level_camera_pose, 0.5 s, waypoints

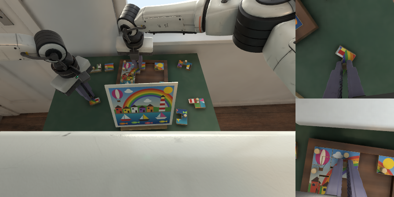R -46 480 432, 1 97 24, 100 0 -3, 10. L -248 496 275, -1 100 0, -44 0 -90, 10. Base. Head 0 62. Camera 522, 0 88 47, 100 0 0
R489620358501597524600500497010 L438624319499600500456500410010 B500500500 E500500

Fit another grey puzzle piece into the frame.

R489620358500597524600500497025 L438624319499600500456500410000 E499500
